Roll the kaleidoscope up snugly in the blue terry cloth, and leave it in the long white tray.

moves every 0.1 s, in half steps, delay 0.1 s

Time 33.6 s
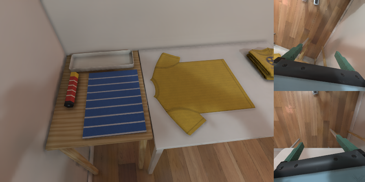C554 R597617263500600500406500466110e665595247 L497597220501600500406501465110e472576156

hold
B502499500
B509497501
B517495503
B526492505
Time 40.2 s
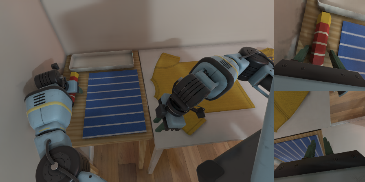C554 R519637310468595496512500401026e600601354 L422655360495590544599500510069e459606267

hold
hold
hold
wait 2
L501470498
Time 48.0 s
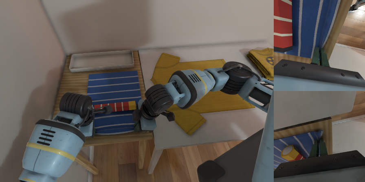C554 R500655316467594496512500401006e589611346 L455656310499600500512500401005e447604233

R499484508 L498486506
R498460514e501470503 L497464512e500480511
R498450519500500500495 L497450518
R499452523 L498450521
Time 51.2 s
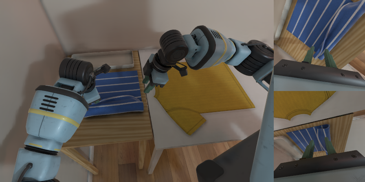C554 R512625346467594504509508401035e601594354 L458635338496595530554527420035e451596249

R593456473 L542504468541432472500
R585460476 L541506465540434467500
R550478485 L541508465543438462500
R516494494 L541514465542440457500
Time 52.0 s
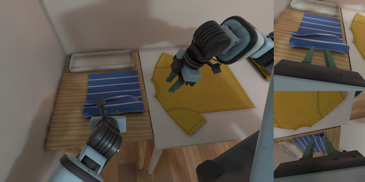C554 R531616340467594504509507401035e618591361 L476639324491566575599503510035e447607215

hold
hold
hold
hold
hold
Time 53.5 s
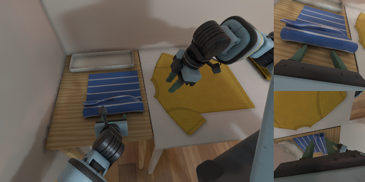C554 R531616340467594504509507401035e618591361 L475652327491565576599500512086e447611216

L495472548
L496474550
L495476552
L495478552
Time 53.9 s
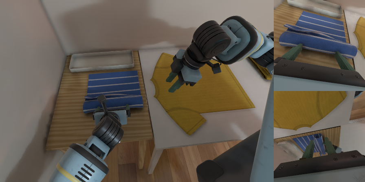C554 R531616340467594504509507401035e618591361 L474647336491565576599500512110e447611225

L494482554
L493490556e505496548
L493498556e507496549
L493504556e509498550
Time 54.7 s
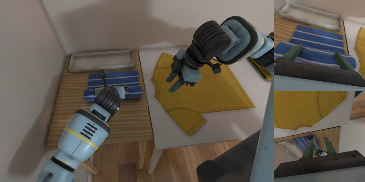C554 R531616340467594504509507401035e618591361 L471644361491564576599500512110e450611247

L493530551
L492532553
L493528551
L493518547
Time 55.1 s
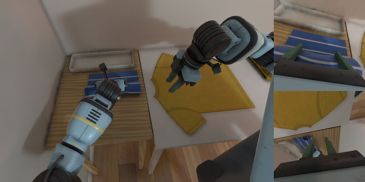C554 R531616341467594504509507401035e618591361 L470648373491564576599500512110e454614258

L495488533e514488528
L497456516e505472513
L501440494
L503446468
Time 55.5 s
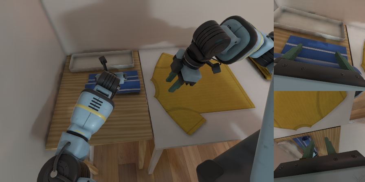C554 R531616341467594504509507401035e618590361 L469645381491565576599500512110e457611264

L507466429
R500500500 L510488396
L511508389
L512518403e476502415
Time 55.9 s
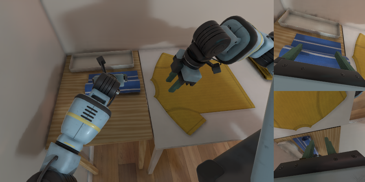C554 R531616341467594504509507401035e618590361 L470637366491565576599500512110e452608252

L509514445e487496451
L503506482
hold
hold
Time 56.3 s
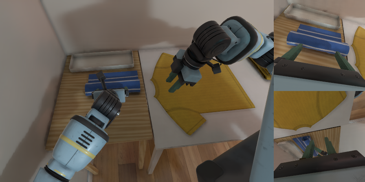C554 R531616341467594504509507401035e618591361 L472640353491565576599500512110e448609240

hold
L497500497 B500500499
L494500493500498500500 B500500497
L492502488 B501500494
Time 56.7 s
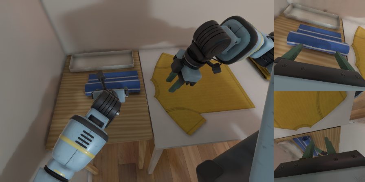C554 R531616341467594504509507401035e618591361 L472639353491565576599500512110e448608240

L487502484500496500500 B502500492
L485500480500496500500 B502500490
L484500476500496500500 B503500488
L480500470500494500500 B503500486
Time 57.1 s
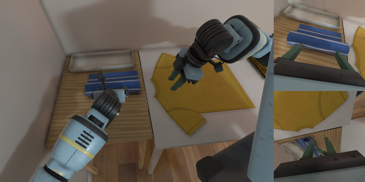C554 R534616343467594505507507400035e621591361 L472640353491565576599500512110e447609241

L477502468500494500500 B503500485
L476502464500494500500 B504501483
L474500460500492500500 B504501481
L472500459500492500500 B505500480
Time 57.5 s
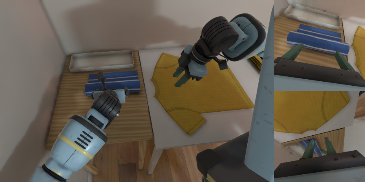C554 R539616347467594506502507400035e626591361 L472640353491564576599500512110e446609241

L471500457500492500500 B505500479
L469500456500490500500 B505500478
L468500453500490500500 B505500478
L467500451498492499500 B505500477
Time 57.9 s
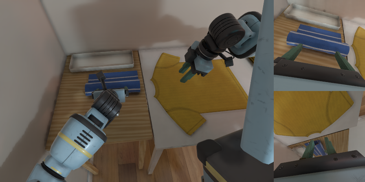C554 R545616353468594508495507400035e633591361 L472640353490564576599500512110e444608242

L467502451498492499500 B505500477
L469502452500490500500 B505500477
L471500452500490500500 B505500477
L468500453500492500500 B505500477
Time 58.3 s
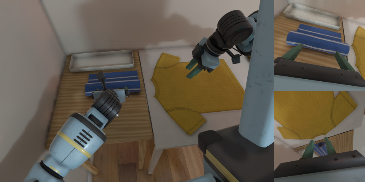C554 R553616358469594511488507401035e641591360 L472640353491565576599500512110e443607242

L469500456500492500500 B505500478
L471500457500492500500 B505501479
L472500459500492500500 B504501481
L473502462500492500500 B504500482
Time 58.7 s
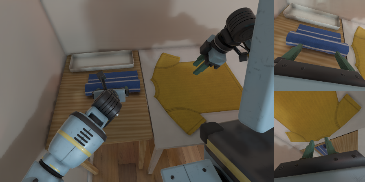C554 R560616363469594513481507402035e649591358 L472640354491564576599500512110e444604243

L476500464500494500500 B504500483
L481500468498494499500 B503500484
L481500472500494500500 B503500486
L482500475500496500500 B503500488
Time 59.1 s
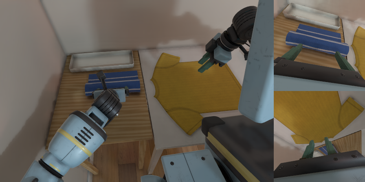C554 R566616366470594514476507403035e654591357 L473640354491565576599500512110e444602242

L486502481500496500500 B502500491
L488500486 B502500493
L492500488500498500500 B501500494
hold
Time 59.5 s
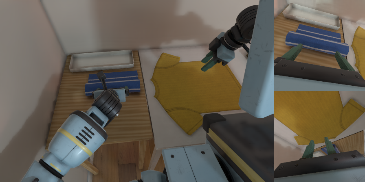C554 R569616368471594515474507404035e658591356 L473639354491564576599500512110e445601242

L499500497
hold
hold
L501534494
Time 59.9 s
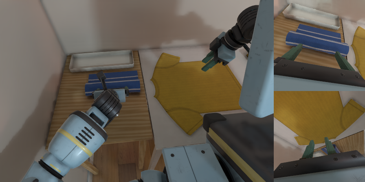C554 R570616368471594515473507404035e658591356 L473640353491564576599500512110e446600242

L500564489
L498562499
L497542512
L497510527
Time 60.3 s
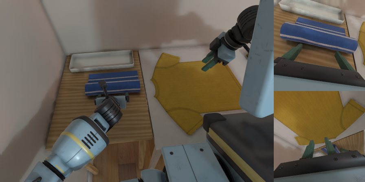C554 R570616368471594515473507404035e658591356 L472651353491564576599500512110e446601242

L496482540
L495472548
L494472550
L493472551
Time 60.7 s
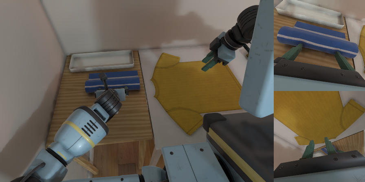C554 R570616368471594515473507404035e658591356 L471648362491564576599500512110e444603250

L493474551
L494482554
L493488556
L492494558
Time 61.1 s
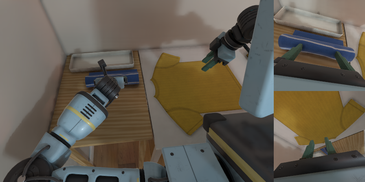C554 R570616368471594515473507404035e658591356 L470643374491565576599500511110e444605260

L492498558
L495502557
L493508556e508504552
L494514554
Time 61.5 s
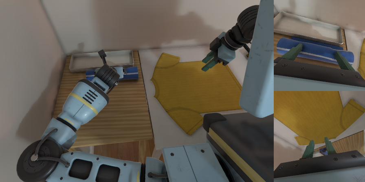C554 R570616367471594515473507404035e658591356 L468642386491564576599500511110e445608272

L494514550
L496494533498498499500
L498470514495494496500
L501464494491478476500
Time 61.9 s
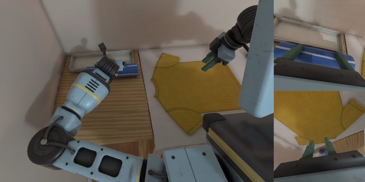C554 R570616368471594515473507404035e658591356 L467641395491565576599499513110e447608281

L503472482484460456500
L505486478479446447500
L506492476476438446500
L506496476475434448500
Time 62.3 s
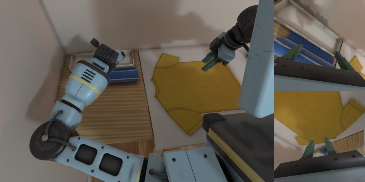C554 R570616368471594515473507404035e658591356 L468635392491576564584472546110e448607284

L506500476478432451500e510490526
L504504476478428456500e510488526
L504508476474426458500
L506512476474424465500
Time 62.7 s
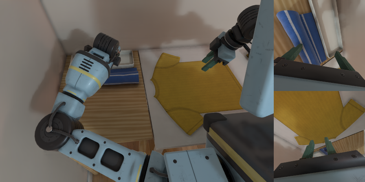C554 R570616368471594515473507404035e658590356 L469636386492589545535460585110e450605290

L505508478478426471500
L505506485486454483500
hold
L500500500498498499500
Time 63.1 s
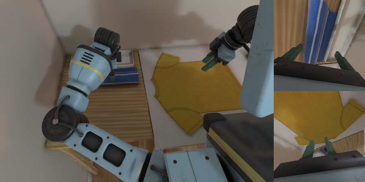C554 R570616368471594515473507404035e658591356 L470637382494596529489471595110e452605295

hold
hold
L499500487512534514500
L500500474521566527500
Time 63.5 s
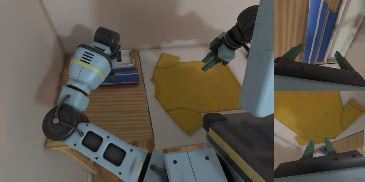C554 R570616368471594515473507404035e658591356 L471637382493595530493470595110e452605296

L499500467525576533500
L500500470524574536500
L502498470522572540500
L502498470522570544500
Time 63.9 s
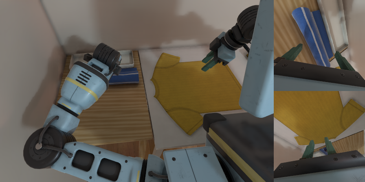C554 R570616368471594515473507404035e658591356 L470637375492586551553461575110e446606280

L500502470523564547500
L500508470522560549500
L502524475520550546500
L502542479515540541500
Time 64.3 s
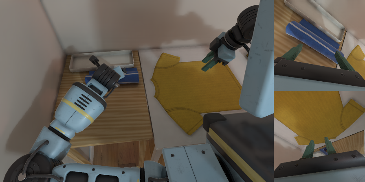C554 R570616368471594515473507404035e658591356 L471638369491573568592479534110e444605263

L502554486512532533500
L501558494509522524500
L498546506505512513500
L497528516
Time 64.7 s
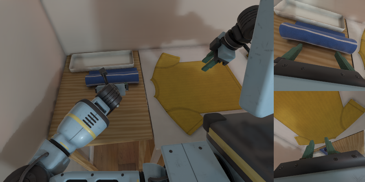C554 R570616368471594515473507404035e658591356 L471650366491565576599500512110e444604256

L497504523
L498482525
L496474529
L497476532
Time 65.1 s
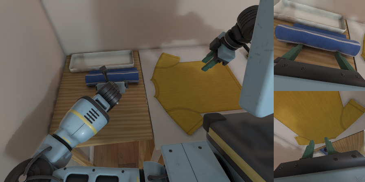C554 R570616368471594515473507404035e658591356 L470649371491564576599501512110e444606259

L496478535
L495480541
L494480545e503498543
L495480548e505496544
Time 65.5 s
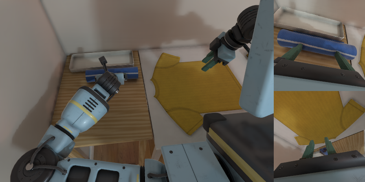C554 R570616368471594515473507404035e658591356 L469645380491565576599500512110e444608266

L495482548e508506543
L495490548e509504545
L495490548e509504541
L494482543e509504539
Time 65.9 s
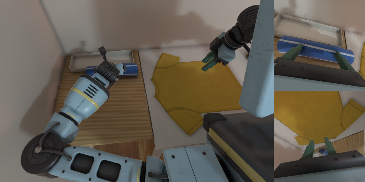C554 R570616368471594515473507404035e658591356 L468641391491565576599500512110e445607276

L497468527499496497500e508494527
L498450510497492492500
L501456498490474474500
L504476491482458455500
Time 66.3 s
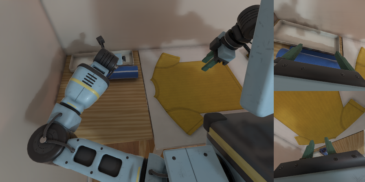C554 R570616368471594515473507404035e658590356 L467633395491567574598495517110e447607282

L504490491481446448500
L504498491479438447500
L505504489477434448500
L506510487477432453500e515490537
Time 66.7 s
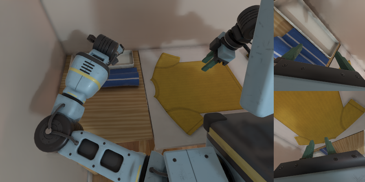C554 R570616368471594515473507404035e658590356 L468631393491581559573465559110e449605289

L505516489477430457500
L503518488475428461500
L504518486476424466500
L503518488478428471500
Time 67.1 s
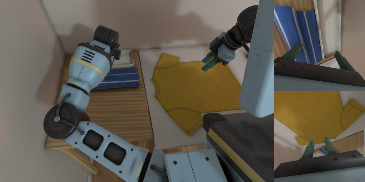C554 R570616368471594515473507404035e658591356 L469635390493592538518463591110e453604297

L502512494487456484500
hold
L501500498
hold
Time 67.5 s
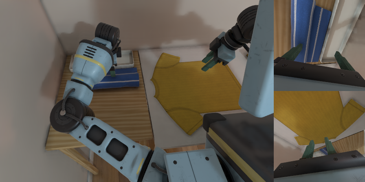C554 R570616368471594515473507404035e658591356 L470637389493595529489470595110e455605301

L501498498500500500476
L501490487
L501482472504500500500
L503490458513500499500
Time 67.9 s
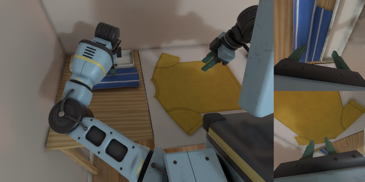C554 R570616368471594515473507404035e658591356 L470635387493595529489470595086e455604301

L505506448520502500500
L505520448520502498500
L505526454519500497500
L504532460515500500500
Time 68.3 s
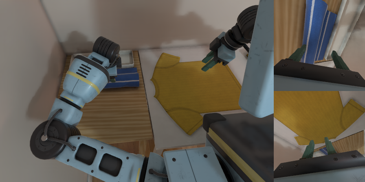C554 R570616368471594515473507404035e658591356 L471637376494590543489457589086e448606285

L502534464513500499500
L501522478
hold
hold
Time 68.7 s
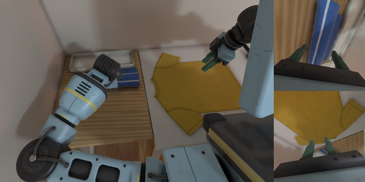C554 R570616367471594515473507404035e658591356 L472642370494586550489450586086e445607273

L502500501
hold
L500508504
L498524514
L496532520
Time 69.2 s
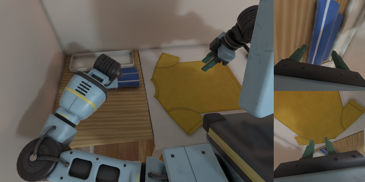C554 R570616368471594515473507404035e658591356 L472643371494587550489450586086e445607274

L498530519
L499522513e502500510
L499510506
hold
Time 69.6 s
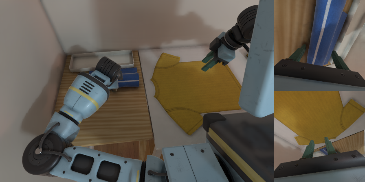C554 R570616368471594515473507404035e658591356 L471650374494587549489450586086e446608276

hold
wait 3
L500498500
hold
hold
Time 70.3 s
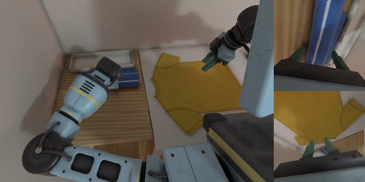C554 R570616368471594515473507404035e658591356 L471649375494587550489450586086e446608276

hold
L500502500500500500460
L499504502500500500460
L501506503500500500460
L501506503498500499500
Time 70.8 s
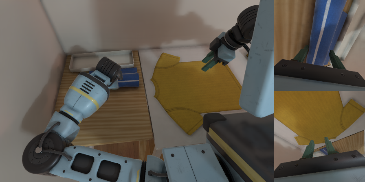C554 R570616368471594515473507404035e658591356 L471650375494587550489450586063e446608277

L499502502489500500500
L498500499477500499500
L498500499462500497500
L501498498454500495500
